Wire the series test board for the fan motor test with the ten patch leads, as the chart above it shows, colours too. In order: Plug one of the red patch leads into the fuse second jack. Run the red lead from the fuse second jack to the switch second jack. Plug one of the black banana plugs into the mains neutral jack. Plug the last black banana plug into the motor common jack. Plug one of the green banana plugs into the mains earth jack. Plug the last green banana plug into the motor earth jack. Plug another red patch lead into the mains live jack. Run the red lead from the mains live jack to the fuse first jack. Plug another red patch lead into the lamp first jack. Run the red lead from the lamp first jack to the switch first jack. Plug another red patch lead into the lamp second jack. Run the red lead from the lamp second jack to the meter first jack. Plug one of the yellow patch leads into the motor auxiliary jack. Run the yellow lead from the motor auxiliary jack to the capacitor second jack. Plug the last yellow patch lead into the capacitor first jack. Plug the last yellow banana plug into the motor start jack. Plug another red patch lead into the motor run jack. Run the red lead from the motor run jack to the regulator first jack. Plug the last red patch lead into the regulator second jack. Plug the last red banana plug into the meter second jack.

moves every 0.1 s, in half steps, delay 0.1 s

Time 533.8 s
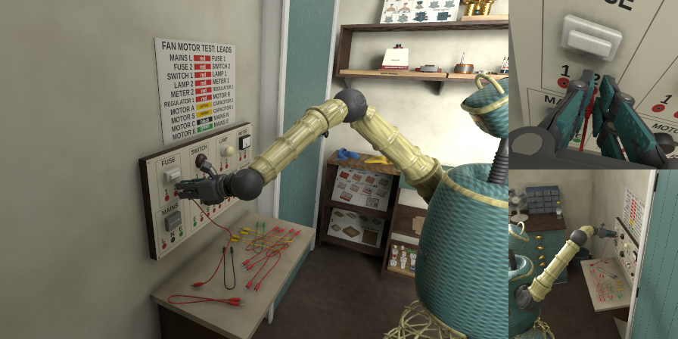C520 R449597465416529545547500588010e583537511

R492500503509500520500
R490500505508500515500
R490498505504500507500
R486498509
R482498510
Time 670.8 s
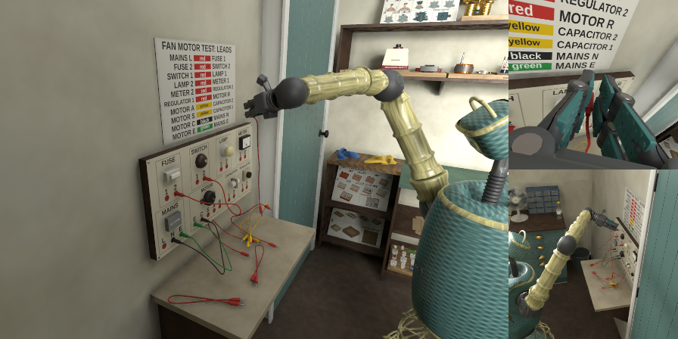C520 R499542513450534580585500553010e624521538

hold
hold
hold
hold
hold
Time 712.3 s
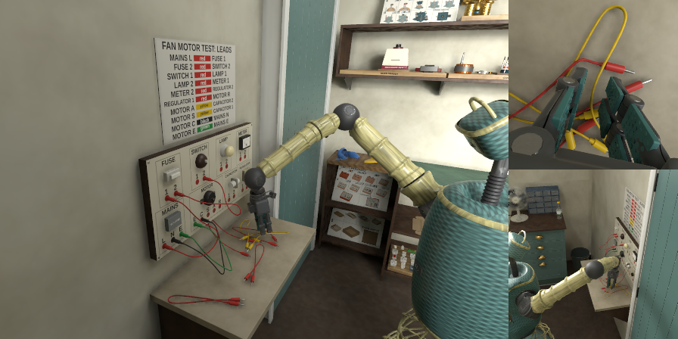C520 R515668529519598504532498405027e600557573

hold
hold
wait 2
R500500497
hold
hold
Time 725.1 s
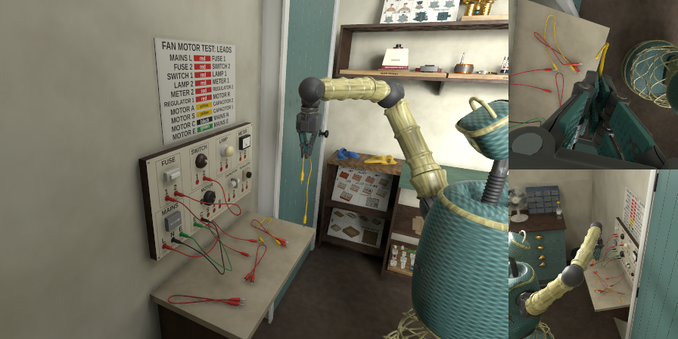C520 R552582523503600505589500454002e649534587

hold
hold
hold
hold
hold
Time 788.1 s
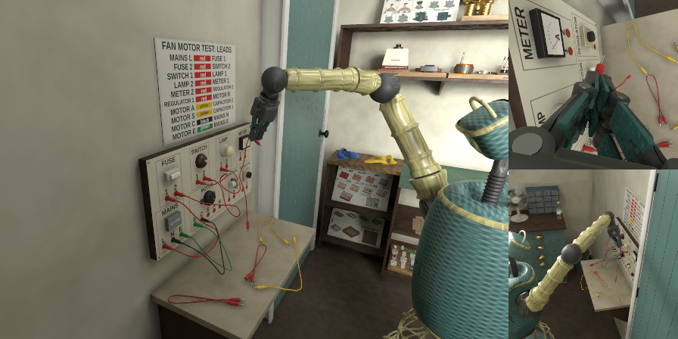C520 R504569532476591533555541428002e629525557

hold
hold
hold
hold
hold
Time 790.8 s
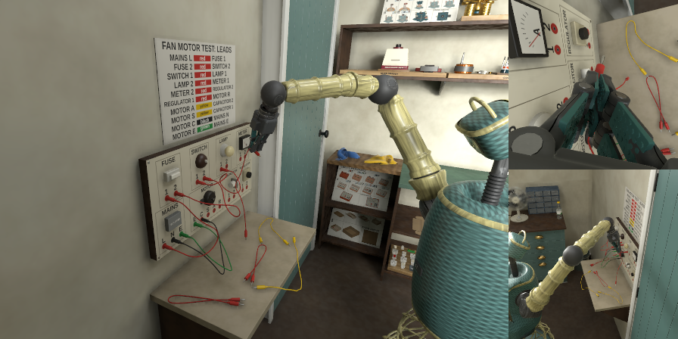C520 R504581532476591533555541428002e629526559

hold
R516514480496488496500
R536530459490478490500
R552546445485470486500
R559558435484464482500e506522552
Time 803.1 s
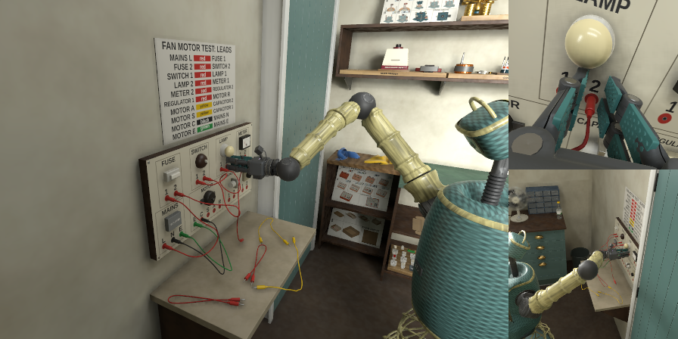C520 R482598532410507543543503590024e617545579

R567496467e524482501
R579494459e530476495
R593496453e532472492
R605496447e534470488
R609500446e532470483
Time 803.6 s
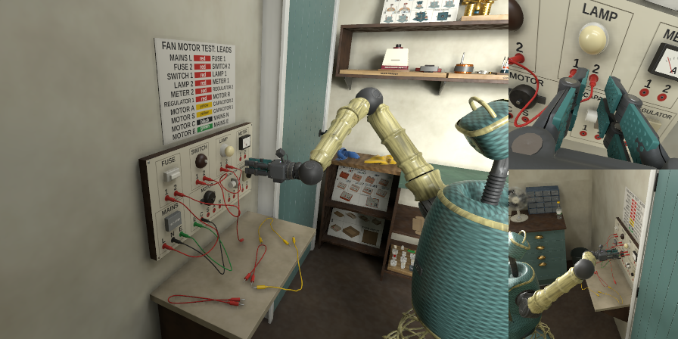C520 R503597522410507542543503590024e624540579

R606506446498502496504e529470481
R599522445495502490500e519474477
R588544448492502482511e505482477
R557578457486502468500e483502486
R525602468480502460504e463520498
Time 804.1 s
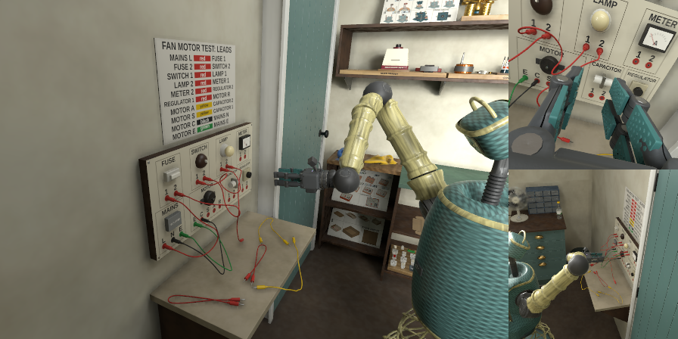C520 R529604507411517542543503590036e630534574

R505596480480502462500e461528504
R498570487486502471500e469524507
R500536492492502485500
R500512497497500494500
hold
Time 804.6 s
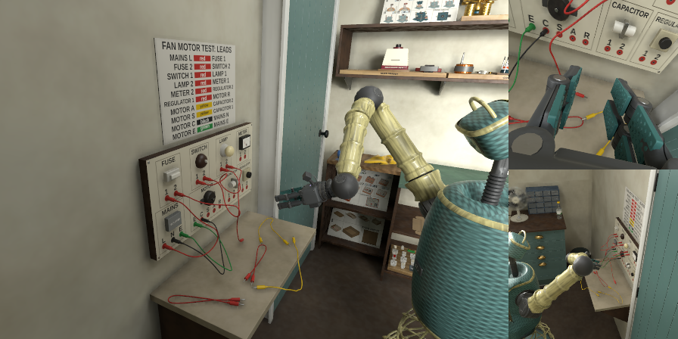C520 R531622503419543540546503589040e622539574

hold
R484524493498500496500
R464550486496500493503e451522484
R446576479495500490500e429536477
R437590476494500489500e420546471
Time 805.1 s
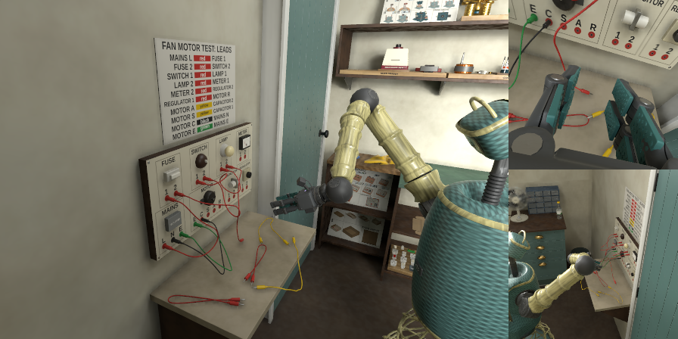C520 R527628501420546539545503589043e617541573

R433594475494498489500e420552471
R431592479494498489500e424556475
R429592491495498490500e432558482
R424586505497498494500e440560490
R414564524e456554503
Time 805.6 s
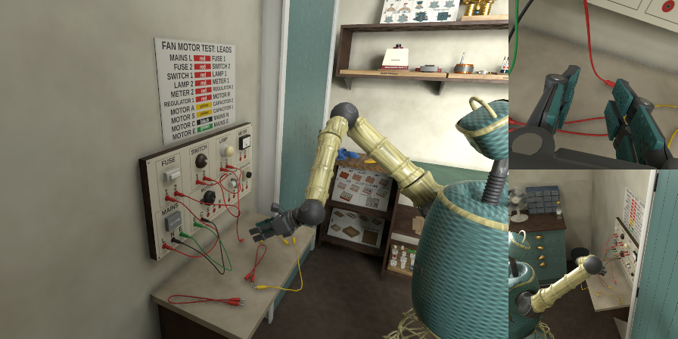C520 R507655497426557537546502589043e596555565

R409542541e472546512
R421522541e483534515
R440512532499500501460e489522512
R469502515499500501460e496510507
R492500506500500500460
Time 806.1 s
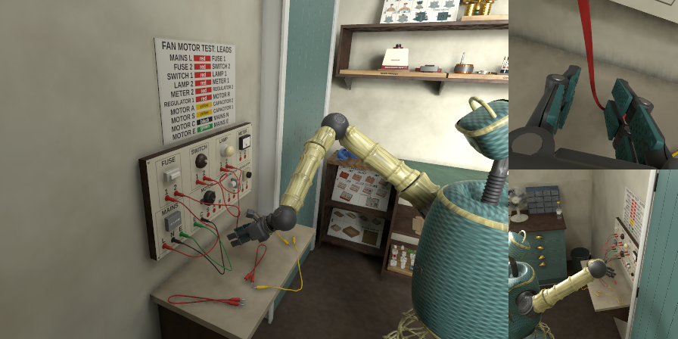C520 R487665505426557536546503589035e588566566

R500496503500500500475
R500496500
hold
hold
hold
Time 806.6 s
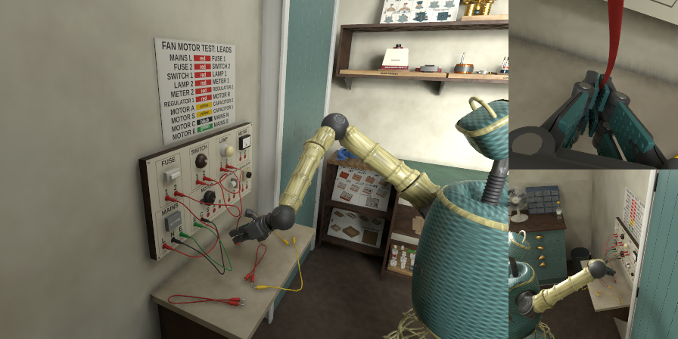C520 R486664505427558536546503589002e588566567

R500490514501500501500
R501480528502500504500
R501472540502500504500e526490530
R501466548503500506500e532490536
R500464552504500507500e535488539
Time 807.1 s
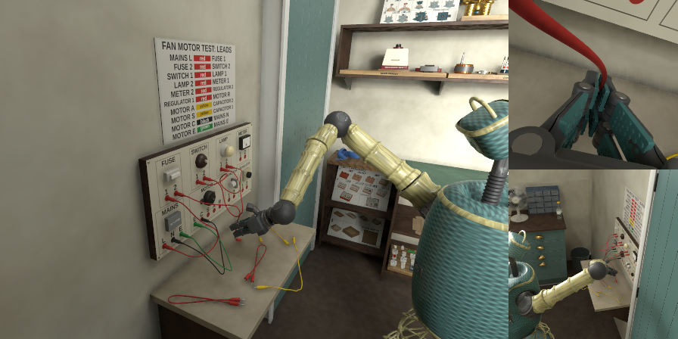C520 R486661511425556536546503589002e591565570

R504466551505500510500e534488534
R511474541509500517500e523492525
R522486526512502525500e509500511
R531512505514502526500e487512496
R535536486512500522500
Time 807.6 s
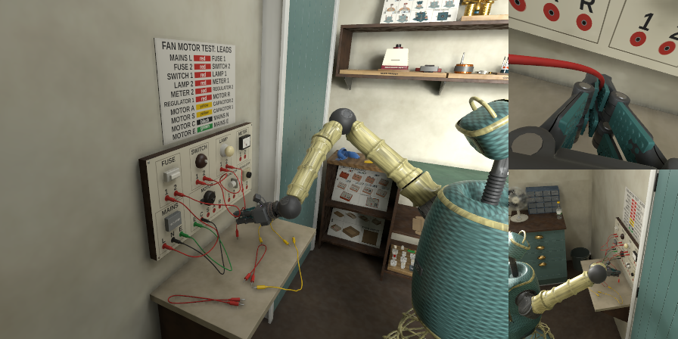C520 R489653523419543540545503589002e598563578

R538548478509500517500
R538548478506502514500
R542546476506502511500e462528476
R542540476505500510500e468526478
R536528479503500506500e477518481
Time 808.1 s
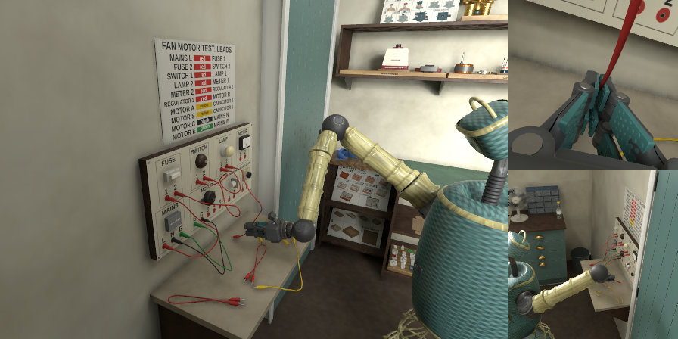C520 R501665518413525543545503589002e590569573

R526518484502500504532
R514510491
hold
hold
hold
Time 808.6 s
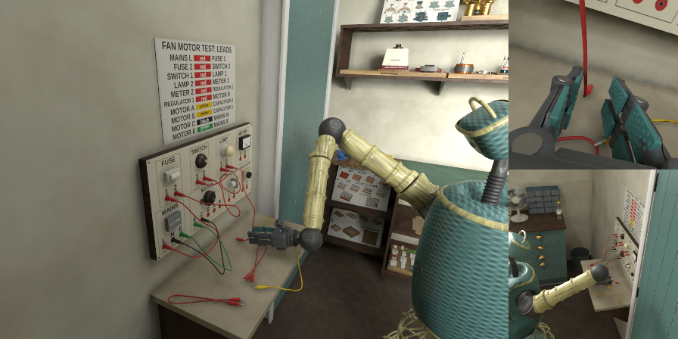C520 R505669515413522543545503589034e586571570

hold
hold
hold
hold
hold
hold
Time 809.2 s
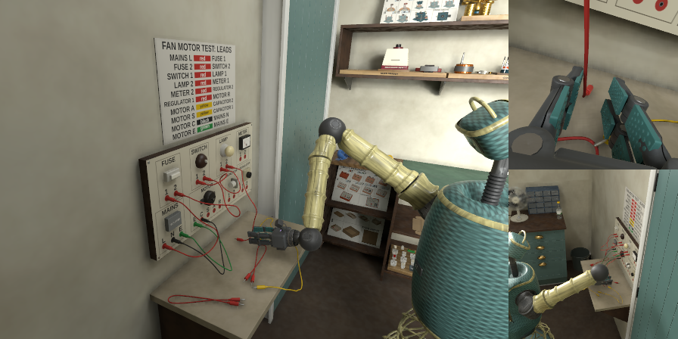C520 R505669515413523543545503589034e586571570

hold
hold
hold
R487500502500504497500
R473502505498508496500
R463504507496512493500e490510493
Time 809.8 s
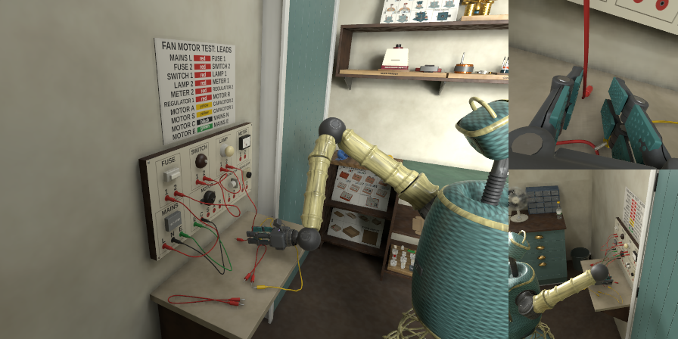C520 R503669515414524545547503588034e586571569

R459504508494514492500e489512495
R462502508496512493500e490510493
R472502504497506494500e493506493
R487500502500502497500e497504497
hold
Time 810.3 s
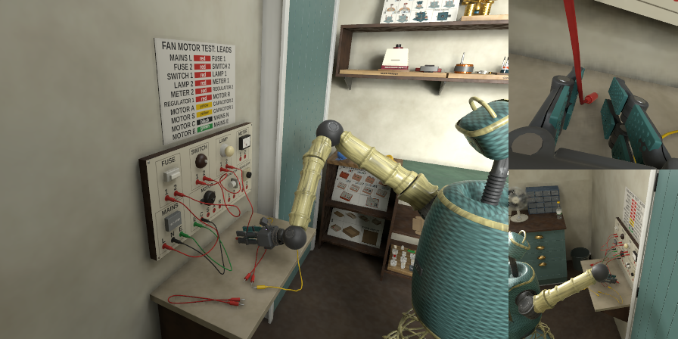C520 R494670517420530552555503584034e583574567

R500500500500500500500
hold
hold
hold
hold
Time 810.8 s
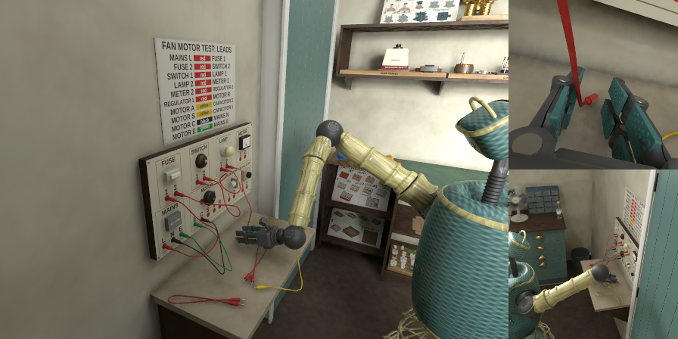C520 R494670517420530552555503583034e583574567

R493500504491508489497
R485502510484516476500
R482502513479520472500e506504517
R482502513478520471500e506510520
R481502512477520472500e505512518
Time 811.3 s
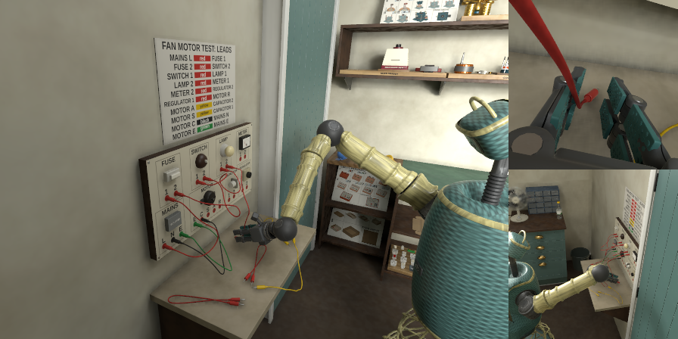C520 R491671519433549556565503576031e584574569

R482502510478518477500e502514516
R489504506485510486500
R497508503494504495469
hold
hold
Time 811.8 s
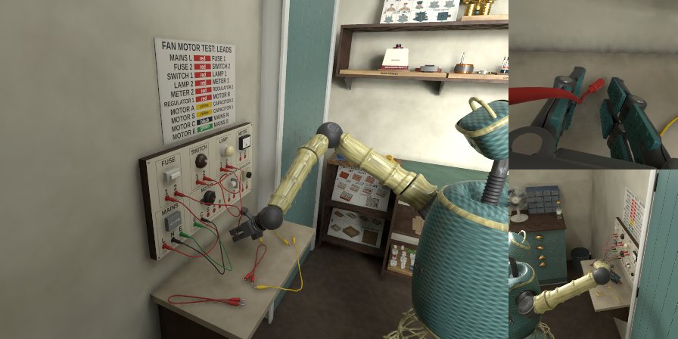C520 R488672521447565555573502568026e584577572

hold
hold
R499500499
hold
hold
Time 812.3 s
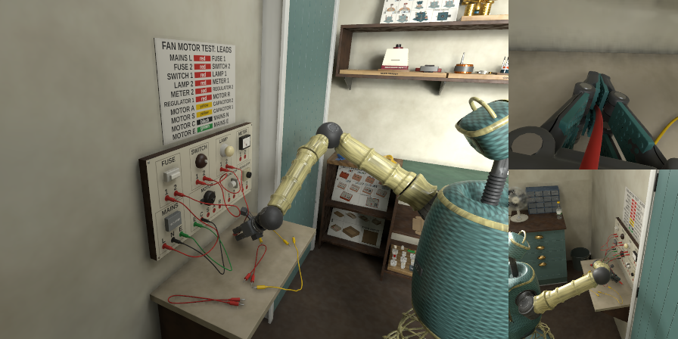C520 R488672521447565555573502568000e584577572

hold
R500500500500500500525
hold
hold
hold
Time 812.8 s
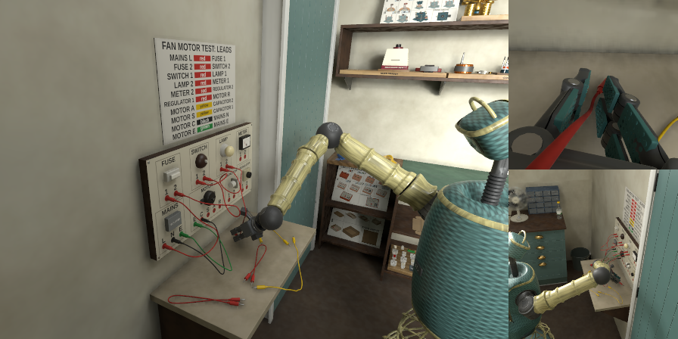C520 R488672521447565555573502568026e584577572

hold
hold
hold
hold
R501486499
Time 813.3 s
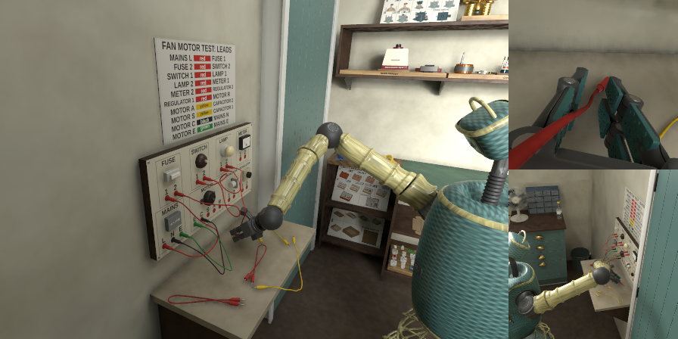C520 R488672521447565555573502568025e584577572

R499474504501502501500
R488478530509514508500
R476494552514526511500e481506477
R480510539512520508500e480516484
R492518514
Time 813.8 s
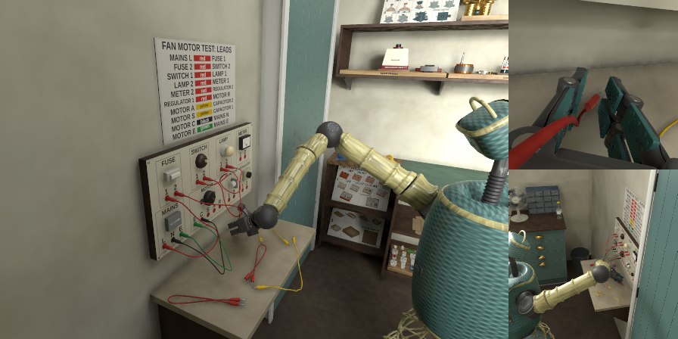C520 R485668527450559563579502561025e583576570

R501516501
R500512497500500500474
R499508499
hold
hold
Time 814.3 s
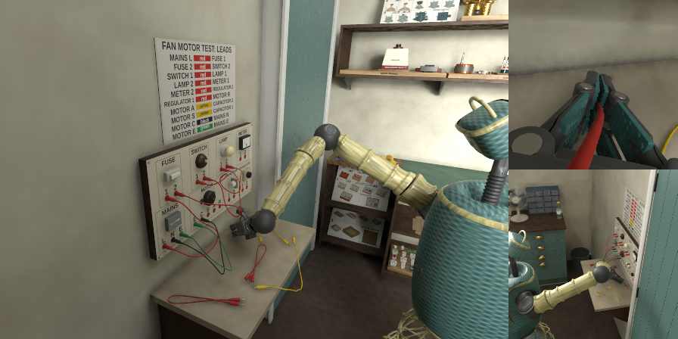C520 R484672529451557566581502558000e581578568

hold
hold
hold
hold
hold
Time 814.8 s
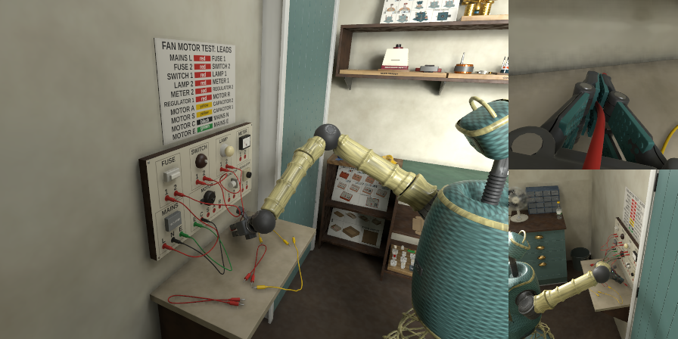C520 R484672529451557566581502558000e581578568

hold
R510500487
R520498473
R529496461e495496485
R534498455e494496483
R535500454e492494479
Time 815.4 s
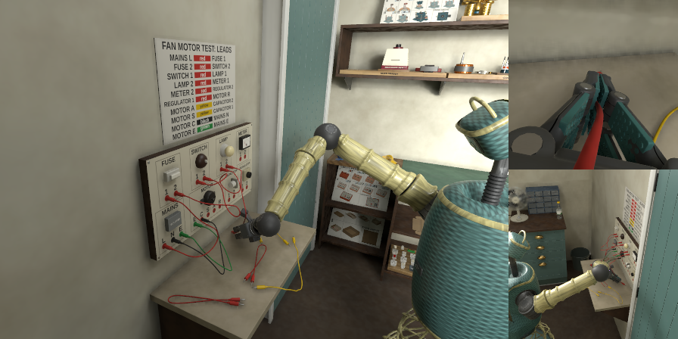C520 R489672523451557566581502558000e581577566

R535496451e492492476
R535498451e492492473
R534500452e491494472
R530502457
R524504465
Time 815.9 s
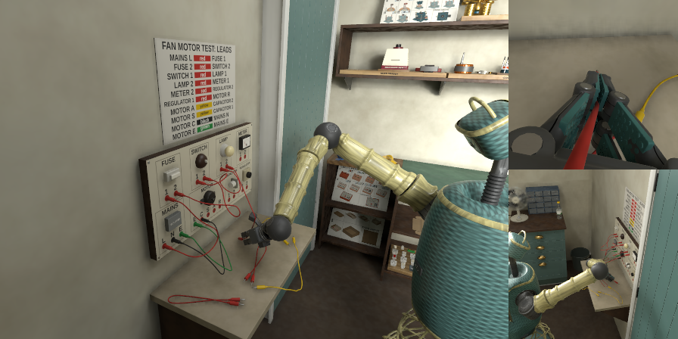C520 R497671512452560564582503558000e580575562

R516506477
R509508481
hold
hold
R507506490
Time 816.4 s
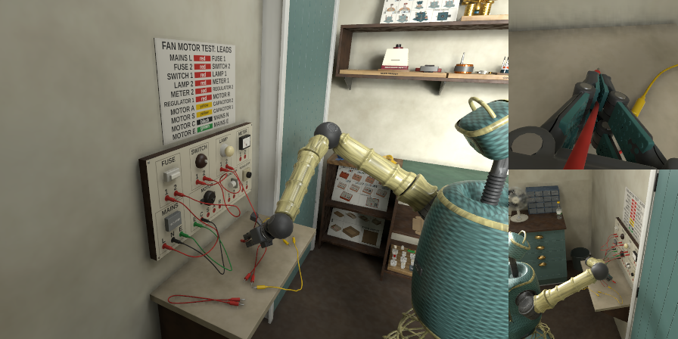C520 R499671508455565560582504557000e580575563

R507506493
hold
R505506491523498511540
R503506494
R501502501520500514540
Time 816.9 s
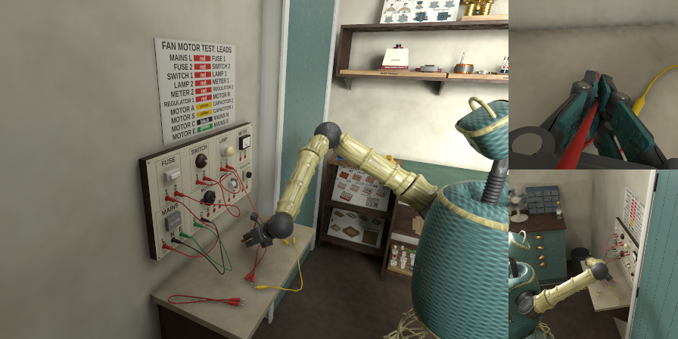C520 R500670509454565560582504557004e581575563

R500492511510500515540
R506486520499500518531e512494522
R515486525491500522500e521498542
R519488523487500523500e527498547
R519490518487500523500e525502546
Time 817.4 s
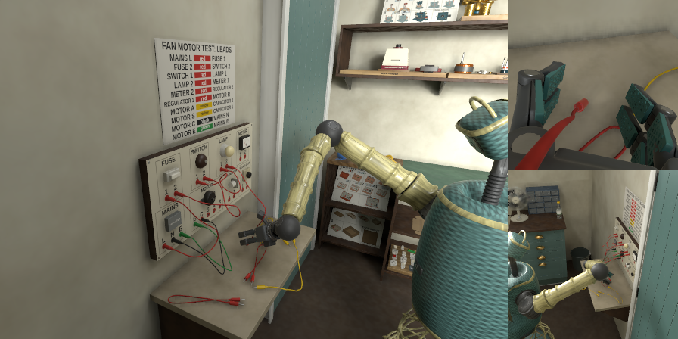C520 R502669512445557561581517557076e582574566

R517492514486500520500
R513496510491500516500
R507498507495500509500
hold
hold
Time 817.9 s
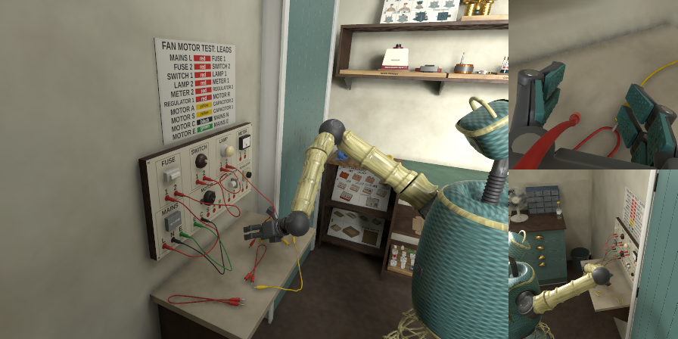C520 R505667515437554556577533554076e588574575

hold
hold
R513502493494498486500
R524504487486496471496e518500525
R535504481477494457500e522506535
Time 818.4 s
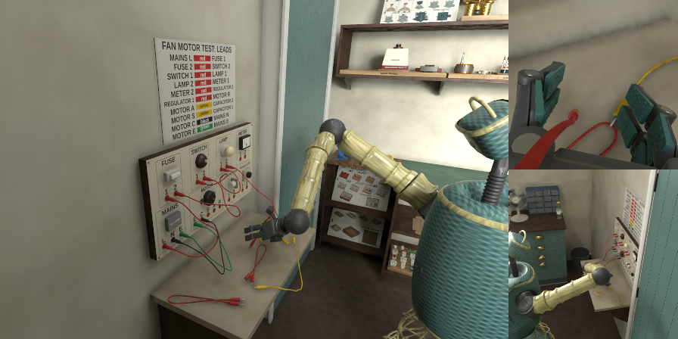C520 R507668514441560554579529554076e588574576

R540506475472496449490e521512539
R543504466464500447500e515522536
R543502461459506447494e508532535
R538500456453512453500e504542537
R533500454449518460494e503550538
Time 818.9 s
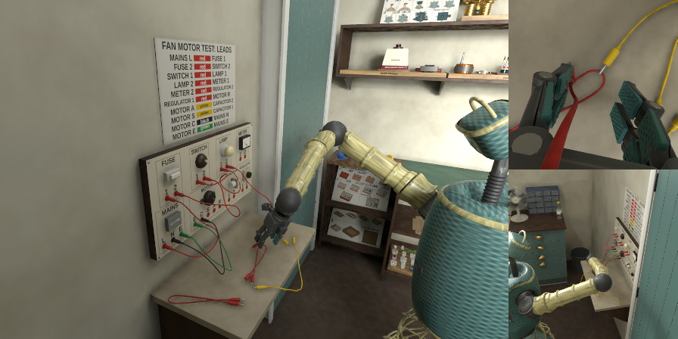C520 R517668507472590532586509549059e593578585

R527498454447522466500e507556542
R520496456445522471497e510560545
R513496463454520479500e510554539
R506496473466516487500
R502498486480510495500
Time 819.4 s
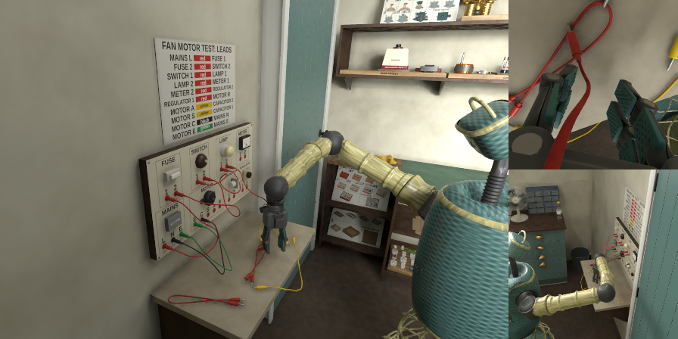C520 R523668494502599487596502529049e594591595

R501500496
hold
hold
hold
hold
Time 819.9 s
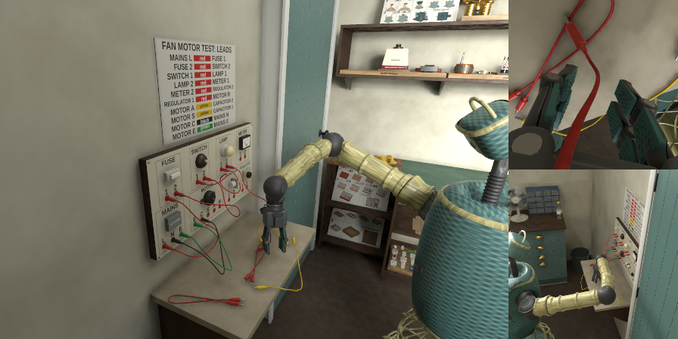C520 R524667493503598481597502526049e595594597

hold
hold
hold
hold
hold
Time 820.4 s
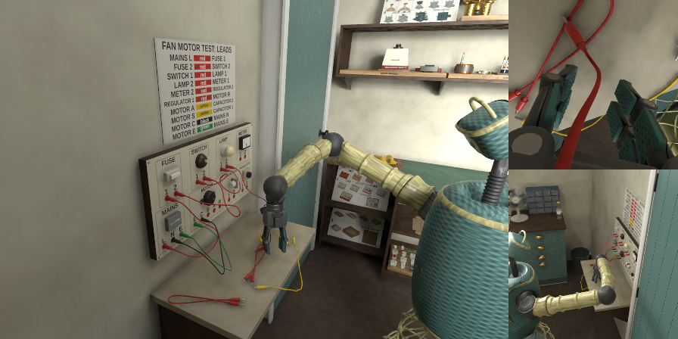C520 R524667493503598481597502526049e595594597

hold
hold
hold
hold
R493500496501522499500
